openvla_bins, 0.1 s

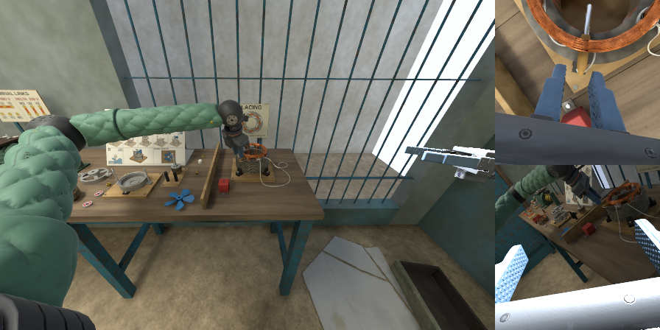R 420 -29 402, -87 -21 45, 49 -20 85, 110. L -40 -51 735, 10 62 78, 71 51 -49, 24. Camera 491, 1 -84 -54

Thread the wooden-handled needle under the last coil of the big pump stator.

128 128 127 128 128 128 255 132 122 128 122 122 134 45
